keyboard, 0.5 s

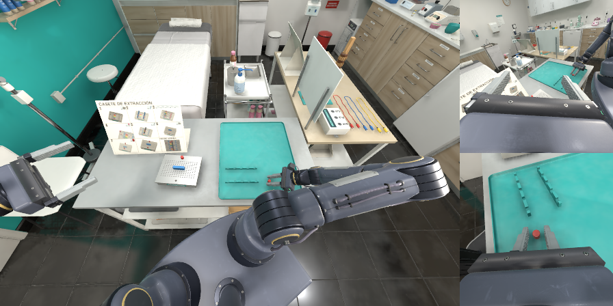R 203 766 361, -76 61 20, 25 0 97, 32. L -380 350 213, 68 16 71, 66 27 -70, 110. Base. Head -32 55. Camera 787, 0 82 57, 100 0 0

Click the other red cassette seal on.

R> x32
